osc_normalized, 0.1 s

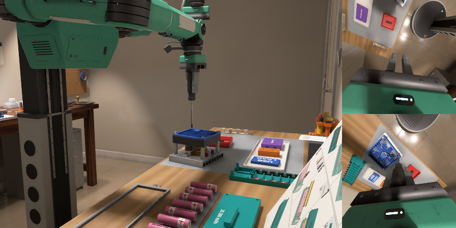R 484 128 236, 0 0 -100, -79 61 0, 29. L 415 341 442, 0 -1 -100, -96 -27 0, 18. Base. Camera 877 -852 309, -43 89 -15, 90 44 -1

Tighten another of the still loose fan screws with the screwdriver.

[0.000, 0.000, 0.000, 0.000, 0.000, 0.000, 1.00, 0.000, 0.000, 0.000, 0.000, 0.000, 0.000, 0.68, 0.000, 0.000, 0.000]
